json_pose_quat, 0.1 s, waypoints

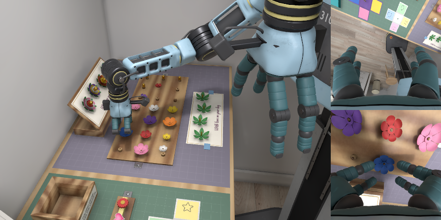R 527 -254 30, -1 0 -100, 15 99 0, 37, tips 19 -26 111, 19 26 111, -19 26 111, -19 -26 111. L 330 220 440, 0 0 -100, 0 -100 0, 112, tips 19 66 131, 19 -66 131, -19 -66 131, -19 66 131. Base. Camera 534 523 715, -15 -77 -62, -98 20 -2
{"right": {"position": [0.527, -0.254, 0.030], "rotation": [0.006, -0.076, -0.997, -0.001], "gripper": 0.037, "thumb": [0.019, -0.026, 0.111], "index": [0.019, 0.026, 0.111], "middle": [-0.019, 0.026, 0.111], "ring": [-0.019, -0.026, 0.111]}, "left": {"position": [0.330, 0.220, 0.440], "rotation": [0.001, -1.000, 0.000, 0.001], "gripper": 0.112, "thumb": [0.019, 0.066, 0.131], "index": [0.019, -0.066, 0.131], "middle": [-0.019, -0.066, 0.131], "ring": [-0.019, 0.066, 0.131]}, "base": [0.000, 0.000, 0.000]}

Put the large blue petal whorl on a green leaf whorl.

{"right": {"position": [0.544, -0.259, 0.028], "rotation": [-0.001, -0.086, -0.996, 0.002], "thumb": [0.019, -0.027, 0.112], "index": [0.019, 0.026, 0.112], "middle": [-0.019, 0.026, 0.112]}}
